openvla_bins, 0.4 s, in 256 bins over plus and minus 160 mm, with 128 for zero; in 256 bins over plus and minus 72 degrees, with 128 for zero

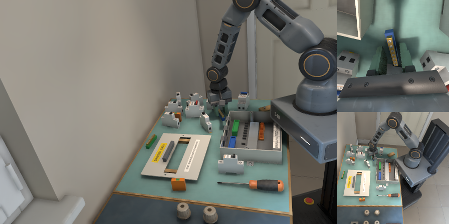R 234 -4 1318, 16 86 48, -98 21 -6, 29. Base. Camera 703, -16 -86 -49

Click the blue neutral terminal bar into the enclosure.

128 128 128 128 128 128 0 128 128 128
